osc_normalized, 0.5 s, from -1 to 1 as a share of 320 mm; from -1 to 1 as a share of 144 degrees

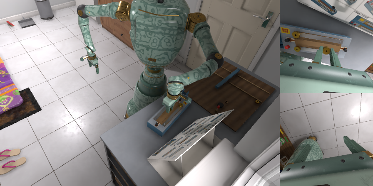R 103 -523 682, 0 0 -100, -56 -83 0, 110. L 558 199 933, -1 0 -100, 89 -46 -1, 23. Base. Camera 1263 192 1798, -66 -16 -73, -27 96 3

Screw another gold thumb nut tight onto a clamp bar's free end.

[0.000, 0.000, 0.000, 0.000, 0.000, 0.000, -1.00, 0.092, -0.189, -0.103, 0.000, -0.002, 0.109, 1.00, 0.000, 0.000, 0.000]
